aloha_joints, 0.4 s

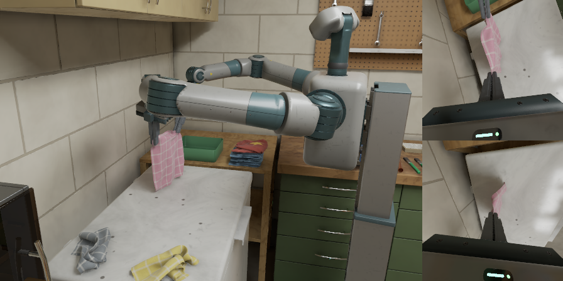R joints 101 30 -100 90 -80 62 148, 711 -72 235, 20 34 -92, -98 4 -20, 2. L joints 101 33 -100 91 -81 66 -34, 712 112 235, 20 -29 -94, -98 -3 -20, 2. Torso joints 763. Base. Camera -35 1243 665, 38 -87 -30, -91 -40 1
[1.764, 0.582, -1.737, 1.581, -1.421, 1.148, -0.588, 0.02, 1.766, 0.529, -1.753, 1.572, -1.403, 1.083, 2.591, 0.02, 0.763, 0.000, 0.000, 0.000]

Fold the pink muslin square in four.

[1.726, 0.626, -1.784, 1.694, -1.516, 1.044, -0.504, 0.04, 1.751, 0.542, -1.822, 1.679, -1.519, 1.009, 2.707, 0.02, 0.764, 0.000, 0.000, 0.000]
